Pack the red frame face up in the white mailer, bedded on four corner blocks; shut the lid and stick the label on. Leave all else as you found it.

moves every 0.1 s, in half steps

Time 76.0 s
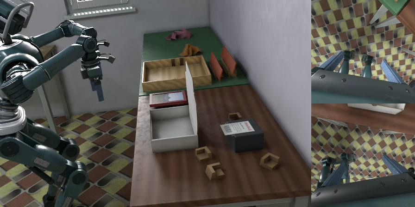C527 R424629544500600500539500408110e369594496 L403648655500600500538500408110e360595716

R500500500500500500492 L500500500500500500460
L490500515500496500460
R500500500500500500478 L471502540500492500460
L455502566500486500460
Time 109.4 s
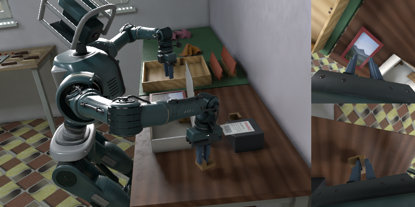C527 R517665466489599495410488458014e468592422 L500649614500600500544500410032e452602672

R412466565503438499500
R419470580501436498500
R427474594498436499500e531470529
R435478601497436501500e553460551
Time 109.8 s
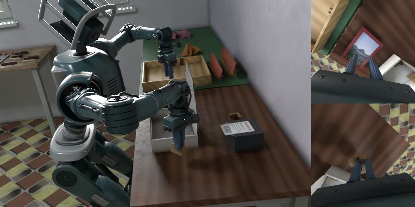C527 R500659482494599491438489422014e467589423 L500649614500600500544500410032e452602672

R443484609497436501500e569460570
R449492613499436502500e578466591
R458502612499438504500
R467510607497444503500
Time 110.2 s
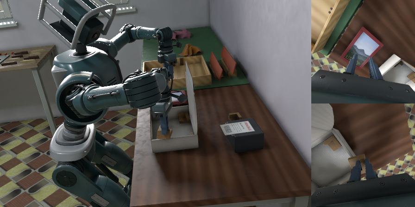C527 R489657504499599486479486403014e483581440 L500649614500600500544500410032e452602672

R478512584497458503500
R486510557499472502500
R494504528502486501500
R498502510
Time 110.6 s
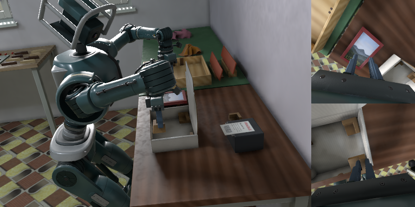C527 R486659517502599484502484401014e491581455 L500649614500600500544500410032e452602672

hold
hold
R498518499
R497538497500498500500
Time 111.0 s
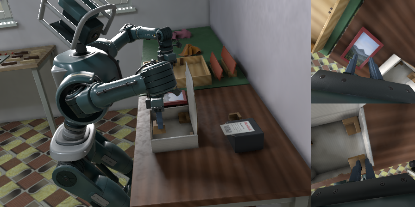C527 R485661517501599485502485401014e492582455 L500649614500600500544500410032e452602672

R494556493e513524511
R494562493
R493558495
R495546496500500500496
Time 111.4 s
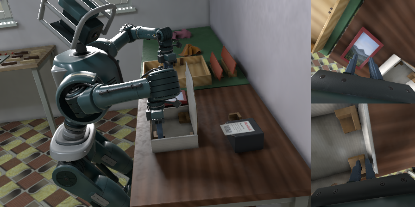C527 R484673516501599485503485401014e495588457 L500649614500600500544500410032e452602672

R497530497500500500509
R498516499500500500510
R499506502500500500505
hold
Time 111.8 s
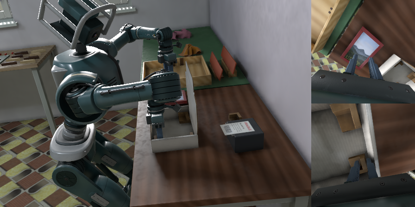C527 R484677516501599484503484401019e496590458 L500649615500600500544500410032e452602672

hold
hold
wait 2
R500480500
R499462504
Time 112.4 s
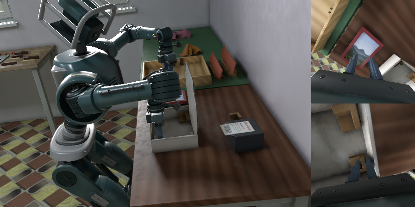C527 R484674516502599485503485401019e495590458 L500649614500600500544500410032e452602672

R497470529
R497492552
R497512542e516506551
R499524514e508508523
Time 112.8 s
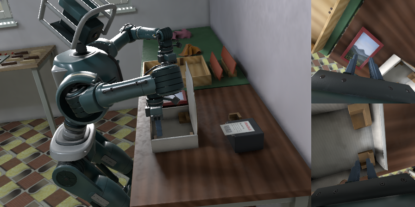C527 R483673524501599484503484401019e498588465 L500649615500600500544500410032e452602672

R500530496
R500530494
R501518492
R500506489
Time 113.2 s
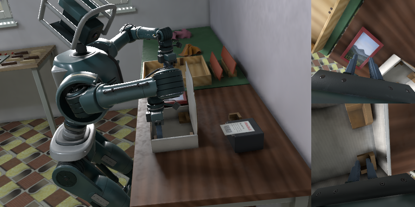C527 R484678522501599484503484401019e498591465 L500649615500600500544500410032e452602672

R498500489
R498500489
hold
hold
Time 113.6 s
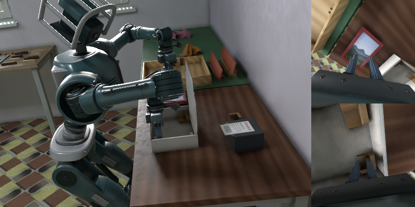C527 R483678520501599484503484401019e498591463 L500649615500600500544500410032e452602672

hold
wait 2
R501480503 L532502502499484497500
R503456503500502500508 L563504503497466497500
R504438495501504498500 L592508502493452495500
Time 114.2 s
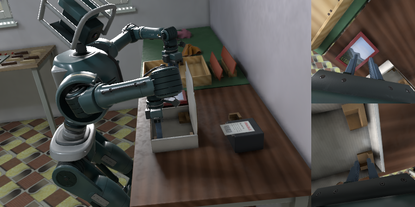C527 R484672521502599485502485401027e497588462 L509650615502600499558498418032e455602670

R506430479503506499509 L607510497492444493500
R510438446504510500500 L614512489492440493500e561494464
R516454414504516500500 L615514481492438493500
R521468392507520498500e412498369 L613518469490438492500
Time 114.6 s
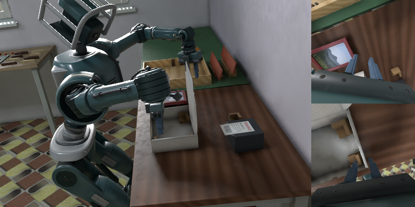C527 R486660507501599488493488401032e487583446 L532653612508600495587491451032e468602663

R522474384507522498500 L608524461488438493500
R523476380507522498500 L606528453487438495500
R524478378506522500500 L602530448487440495500
R524478378506522500500 L599530440487440495500
